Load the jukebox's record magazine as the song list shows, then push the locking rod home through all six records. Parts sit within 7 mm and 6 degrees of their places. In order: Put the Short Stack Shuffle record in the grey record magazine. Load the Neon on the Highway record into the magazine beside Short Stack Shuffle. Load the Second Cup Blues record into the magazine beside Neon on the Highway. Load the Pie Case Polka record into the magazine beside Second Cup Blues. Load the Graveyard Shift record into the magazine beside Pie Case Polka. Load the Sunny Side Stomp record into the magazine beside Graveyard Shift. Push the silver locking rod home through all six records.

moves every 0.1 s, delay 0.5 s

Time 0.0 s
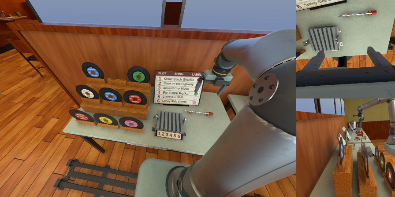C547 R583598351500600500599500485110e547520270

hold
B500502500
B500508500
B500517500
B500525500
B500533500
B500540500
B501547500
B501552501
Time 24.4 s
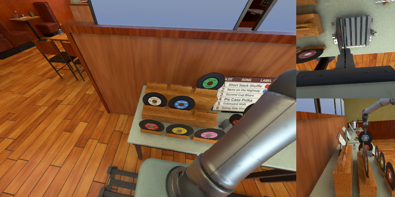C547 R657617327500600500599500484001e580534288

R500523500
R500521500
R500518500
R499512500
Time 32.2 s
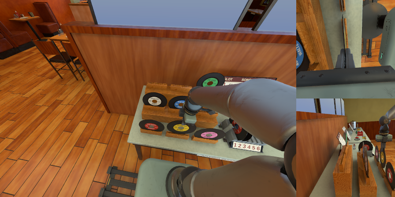C547 R551631322500600500484500401001e540519250

R515472511500495500500
R523470515500491500500
R530469518500487500500
R536471517500485500500
R539474515500483500500
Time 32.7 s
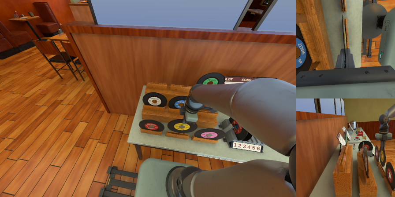C547 R553626323500600500486500401001e540519247

R542476512500482500500
R544477509500482499500
R546479505500482499500
R547481502500482500500
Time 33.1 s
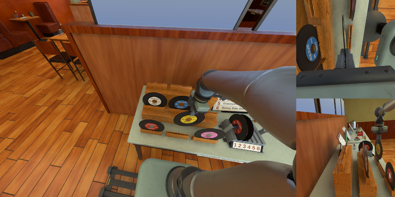C547 R564612329500600500502500400001e541519250

R548483500500481500500
R548484498500481499500
R548486497500482499500
R548488496500482500500
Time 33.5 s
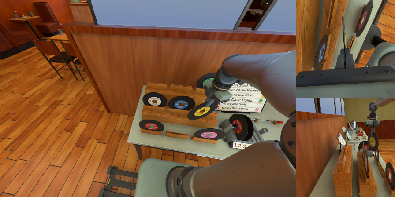C547 R583602334500600500529500404001e545519257

R549490495500482500500
R550491495500482499500
R550492494500482499500
R550494494500482500500
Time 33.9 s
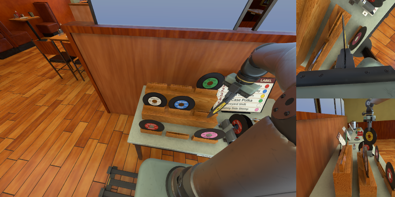C547 R604594334500600500554500416001e550520265

R550496494500481500500
R549499494500481499500
R546503493500483499500
R543508493500484500500
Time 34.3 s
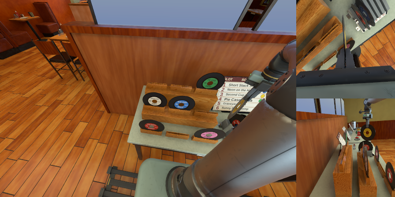C547 R626590332500600500575500434001e559523274

R536515495500486500500
R527522497500488499500
R517531498500490499500
R510539498500492499500
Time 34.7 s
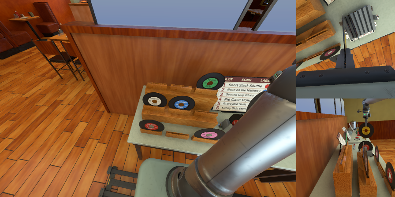C547 R648588329500600500591500458001e572529282

R504543499500495500500
R501541500500497500500
R501539500
R500536500
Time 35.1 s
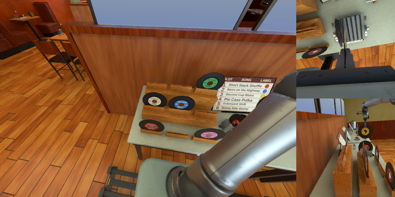C547 R662596327500600500597500477001e582535286

R500531500
R499527500
R500524500
R500523500
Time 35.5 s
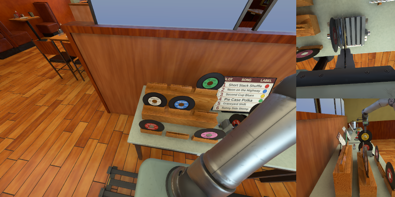C547 R664615326500600500599500485001e585537288

R500522500
R500522500
R500519500
R500516500
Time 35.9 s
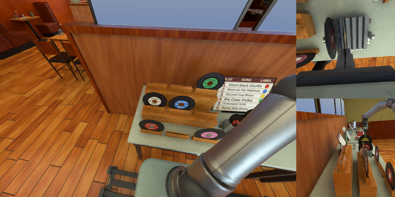C547 R664628326500600500599500484001e587539290

R500512500
R500507500
hold
hold
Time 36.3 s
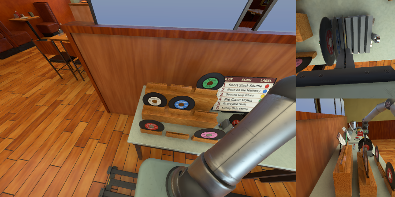C547 R664638326500600500599500484001e590542292

R500500500
hold
R500500500500500500511
hold
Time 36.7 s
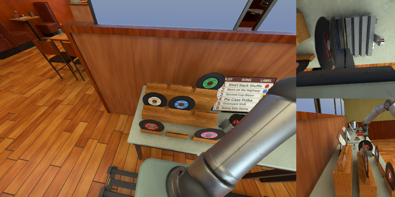C547 R664643326500600500599500484001e591543292

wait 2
R500499500
R500490500
R500480500
R500471500
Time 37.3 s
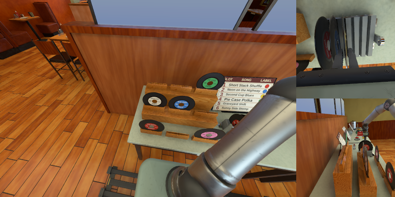C547 R664643326500600500599500484012e591543292

R499467501500501500500
R494466506500503500500
R489467511500505500500
R485467516500510500500
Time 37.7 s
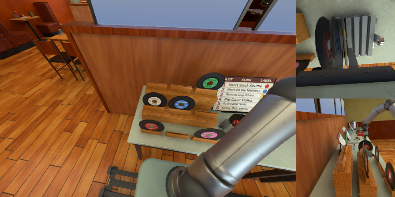C547 R664640326500600500599500484012e589541291

R483468519500514500500
R481471520500517500500
R482473519500518501512
R482473519500518501500
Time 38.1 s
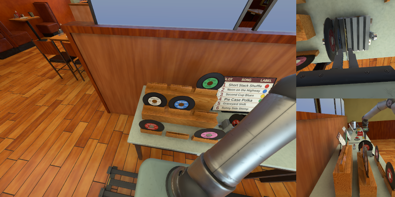C547 R662625328500600500598500481012e584537289

R482474520500518500500
R481474520500518500500
R481474520500518500500
R481474520500518500500
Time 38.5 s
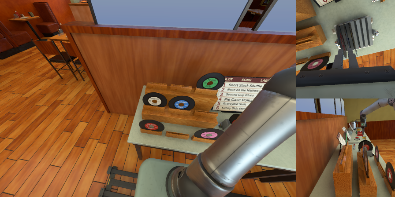C547 R655611336501600500592499460012e578534291

R481474520500518500500
R481475520500518500500
R481476520500518500500
R481476521500518501500
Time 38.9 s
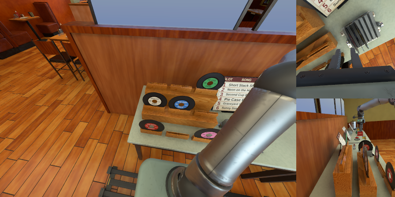C547 R646600345500600500577500436024e573533292

R480477522500518501500
R479479523500518500500
R478482524500518500500
R478486526500518500500
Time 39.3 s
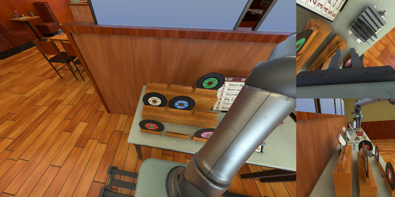C547 R638588354501600500556499417024e569533295

R477489528500518500500
R476494529501518500500
R477500529501517500500
R478506528500516500500
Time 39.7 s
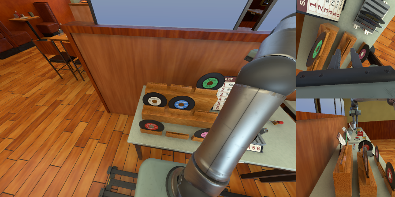C547 R629578364500600500531500405024e567536301

R479512528500514500500
R483515522500510500500
R488517515500505500500
R494516509501502500500
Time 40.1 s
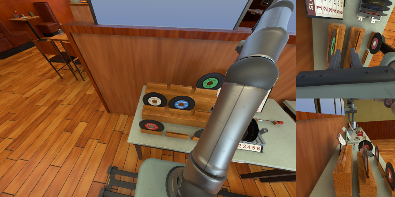C547 R619574376500600500504500400024e565540308

R497512504
R499505500
R500502500500500500500
hold
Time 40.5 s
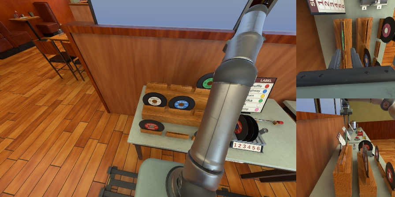C547 R610580387501600499485500401024e562544314

hold
hold
hold
R500508501
